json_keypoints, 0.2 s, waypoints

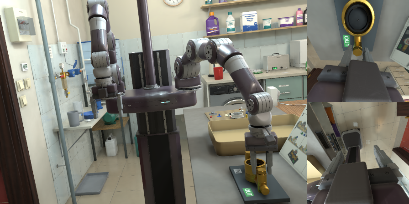R 311 -160 1133, 0 0 -100, 0 -100 0, 94. L 546 378 954, 1 0 -100, 18 98 0, 36. Base. Camera 1439 121 1394, -98 -8 -20, -6 99 -11
{"right": {"points": [311.3, -159.6, 1252.6, 311.1, -102.8, 1132.5, 311.1, -216.8, 1132.7]}, "left": {"points": [545.3, 378.4, 1074.1, 550.9, 405.3, 954.0, 541.1, 350.5, 954.2]}, "base": [0.0, 0.0, 0.000]}

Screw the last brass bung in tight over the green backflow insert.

{"right": {"points": [311.0, -159.5, 1252.6, 311.0, -102.8, 1132.5, 311.0, -216.8, 1132.8]}, "left": {"points": [545.5, 378.6, 1074.8, 549.0, 394.7, 954.8, 543.3, 361.4, 954.9]}}
